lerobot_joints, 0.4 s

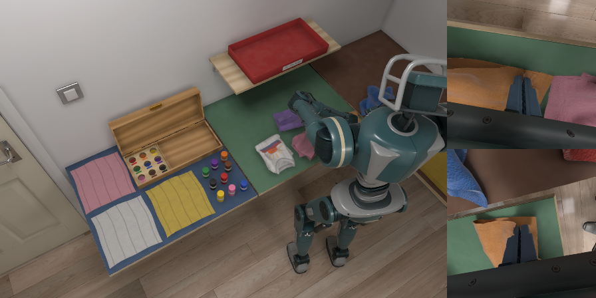R joints 46 54 -87 109 36 -55 -37, 407 -214 33, 33 10 -94, -90 -27 -34, 2. L joints 69 3 -119 93 53 -69 122, 347 -21 21, 21 6 -98, -27 96 0, 2. Torso joints 463. Base. Camera -598 735 1570, 53 -10 -84, -17 -99 2
{"right_j1.pos": 45.9, "right_j2.pos": 53.9, "right_j3.pos": -87.4, "right_j4.pos": 108.5, "right_j5.pos": 36.1, "right_j6.pos": -54.7, "right_j7.pos": -37.1, "right_grip.pos": 2, "left_j1.pos": 69.1, "left_j2.pos": 3.0, "left_j3.pos": -119.3, "left_j4.pos": 92.6, "left_j5.pos": 52.8, "left_j6.pos": -69.2, "left_j7.pos": 121.8, "left_grip.pos": 2, "t1.pos": 463.0, "forward.pos": 0.0, "left.pos": 0.0, "turn_left.pos": 0.0}

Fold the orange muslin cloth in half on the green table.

{"right_j1.pos": 45.9, "right_j2.pos": 53.9, "right_j3.pos": -87.3, "right_j4.pos": 108.5, "right_j5.pos": 36.0, "right_j6.pos": -54.7, "right_j7.pos": -37.0, "right_grip.pos": 0, "left_j1.pos": 68.5, "left_j2.pos": 2.9, "left_j3.pos": -119.5, "left_j4.pos": 91.8, "left_j5.pos": 52.4, "left_j6.pos": -68.8, "left_j7.pos": 121.6, "left_grip.pos": 5, "t1.pos": 463.0, "forward.pos": -0.1, "left.pos": 0.1, "turn_left.pos": 0.0}
